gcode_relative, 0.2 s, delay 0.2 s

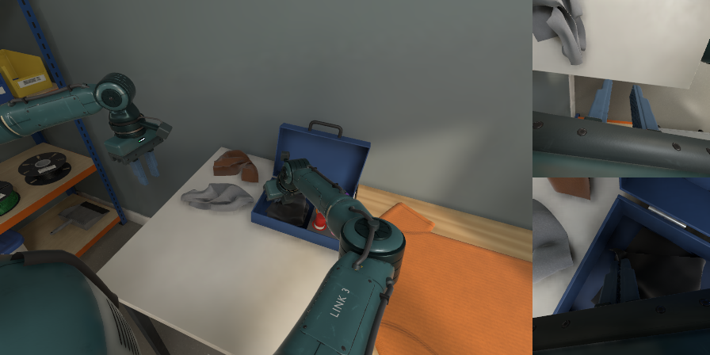R 656 -81 23, 35 31 -88, 66 -75 -1, 2. L 444 191 185, 0 -9 -100, -99 11 -1, 26. Base. Camera 78 -235 605, 73 24 -64, 35 -93 5

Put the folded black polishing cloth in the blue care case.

T1 G91 G1 X3.4 Y-2.0 Z5.4 A-0.6 B-0.3 C0.0 S3.4
